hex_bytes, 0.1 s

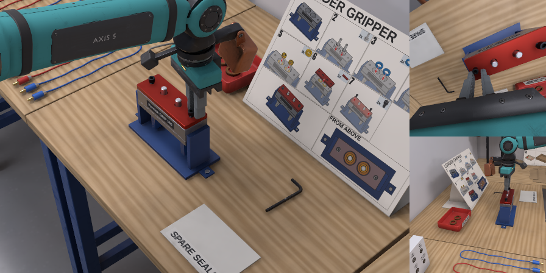R -17 820 919, 0 100 0, -49 0 87, 16. Camera 956, 0 70 72, 100 0 0

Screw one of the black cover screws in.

86D7EC7FE800800800DD4
